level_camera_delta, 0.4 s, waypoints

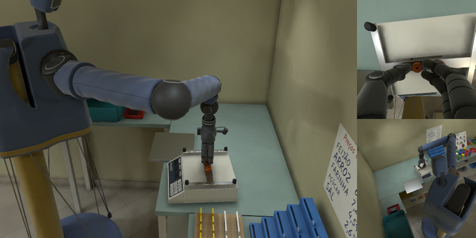R 126 916 1266, 0 100 0, -11 0 -99, 24, tips 0 -24 177, 15 23 178, -15 23 178. Base. Camera 1048, 0 49 87, 100 1 0

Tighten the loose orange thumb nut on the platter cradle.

R498501500500410500500t500500500i500500500m500500500 B500500500
